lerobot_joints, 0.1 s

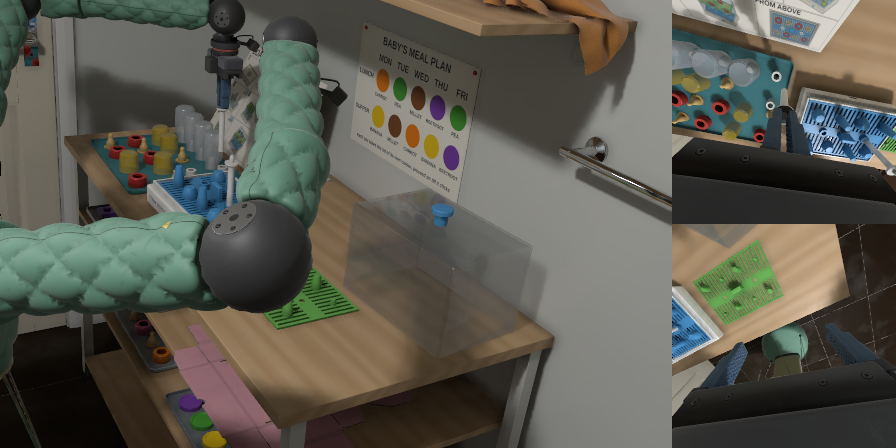R joints 116 45 -86 117 -63 101 -104, 600 -130 313, 0 0 -100, 0 -100 0, 110. L joints -19 111 27 108 111 -90 39, 641 552 215, 0 0 -100, 22 -98 0, 8. Torso joints 474. Camera 257 -1306 798, 32 85 -42, 94 -31 10
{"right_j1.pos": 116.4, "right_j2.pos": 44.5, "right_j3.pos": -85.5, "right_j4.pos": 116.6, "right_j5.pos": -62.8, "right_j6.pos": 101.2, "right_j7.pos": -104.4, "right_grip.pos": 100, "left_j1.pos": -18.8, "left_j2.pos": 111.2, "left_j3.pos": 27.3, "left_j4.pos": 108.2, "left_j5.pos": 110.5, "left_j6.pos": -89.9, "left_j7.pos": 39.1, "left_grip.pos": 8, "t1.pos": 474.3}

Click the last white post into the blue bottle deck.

{"right_j1.pos": 116.4, "right_j2.pos": 44.5, "right_j3.pos": -85.6, "right_j4.pos": 116.6, "right_j5.pos": -62.9, "right_j6.pos": 101.1, "right_j7.pos": -104.4, "right_grip.pos": 100, "left_j1.pos": -17.7, "left_j2.pos": 112.5, "left_j3.pos": 28.5, "left_j4.pos": 112.8, "left_j5.pos": 112.9, "left_j6.pos": -89.7, "left_j7.pos": 44.3, "left_grip.pos": 0, "t1.pos": 475.1}
